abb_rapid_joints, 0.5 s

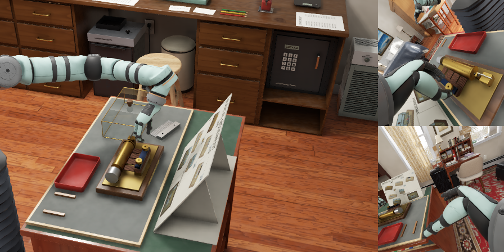R joints 14 55 2 136 -119 61 -125, 412 -135 1013, -5 91 -41, 99 1 -11, 81, tips 13 -10 103, 18 89 104, 3 90 105. L joints 43 76 -18 70 152 -119 -42, 480 473 937, 0 1 -100, -8 100 1, 32, tips 13 -17 105, 18 -62 105, 3 -62 105. Torso joints 209. Base. Camera 1328 -486 1894, -46 67 -58, 81 59 4
T_ROB_R: MoveAbsJ [14.3,54.6,1.9,136.1,-119.4,60.9,-124.7], vmax, fine, tool0;
T_ROB_R: g_MoveTo 80.6;
T_ROB_R: Set_thumb [12.6,-10.3,103.3];
T_ROB_R: Set_index [17.8,89.0,104.3];
T_ROB_R: Set_middle [3.4,89.6,105.3];
T_ROB_L: MoveAbsJ [43.3,75.6,-17.7,70.2,152.0,-119.4,-41.9], vmax, fine, tool0;
T_ROB_L: g_MoveTo 32.4;
T_ROB_L: Set_thumb [12.8,-16.9,104.7];
T_ROB_L: Set_index [17.5,-61.6,105.1];
T_ROB_L: Set_middle [3.2,-62.1,105.1];
Set_torso [208.8];
Set_base [0.0,0.0,0.0];

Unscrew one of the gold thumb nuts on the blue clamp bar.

T_ROB_R: MoveAbsJ [14.3,54.6,1.9,136.0,-119.3,60.9,-124.8], vmax, fine, tool0;
T_ROB_L: MoveAbsJ [46.6,72.5,-19.7,66.9,151.2,-121.2,-42.5], vmax, fine, tool0;
T_ROB_L: g_MoveTo 32.7;
T_ROB_L: Set_thumb [12.9,-16.4,103.9];
T_ROB_L: Set_index [17.5,-61.8,105.2];
T_ROB_L: Set_middle [3.2,-62.0,105.1];
Set_base [0.1,-0.1,0.0];
